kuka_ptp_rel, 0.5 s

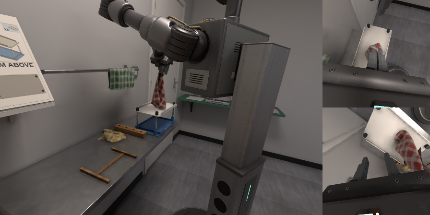R joints 121 9 -116 89 -66 18 95, 601 -92 414, 23 3 -97, -94 27 -21, 40. L joints 115 24 -102 128 -52 -19 135, 497 20 426, 46 -49 -74, -82 -56 -14, 2. Torso joints 868. Base. Camera -382 667 487, 76 -58 -28, -59 -81 7

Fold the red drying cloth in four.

L: GRIP(3.0)
